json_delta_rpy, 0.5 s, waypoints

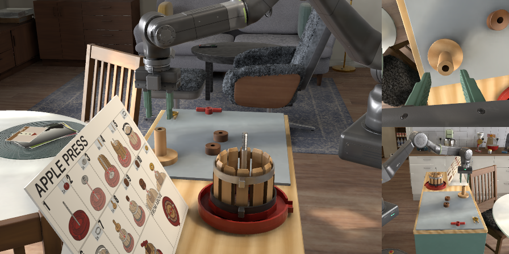R 518 526 142, 0 -1 -100, -92 -39 0, 46. Base. Camera -258 1418 561, 56 -74 -36, -80 -60 -1

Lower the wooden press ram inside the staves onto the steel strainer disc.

{"arm": {"position": {"x": -0.7, "y": 0.0, "z": -45.5}, "rotation": {"roll": 0.4, "pitch": 0.3, "yaw": 0.0}}, "base": {"forward": 0.0, "left": -0.2, "turn_left": 0.0}}
